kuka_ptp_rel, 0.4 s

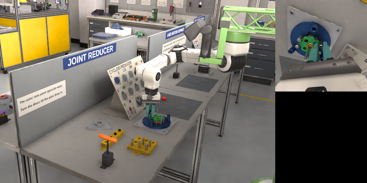R joints 44 82 -101 114 -102 83 -39, 698 91 906, 0 0 -100, 94 35 0, 17. Torso joints 431. Base. Camera 364 1418 1570, 27 -89 -36, -95 -31 4

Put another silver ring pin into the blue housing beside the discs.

PTP_REL {A1 0.00, A2 1.15, A3 1.24, A4 0.63, A5 1.51, A6 0.74, A7 0.04}
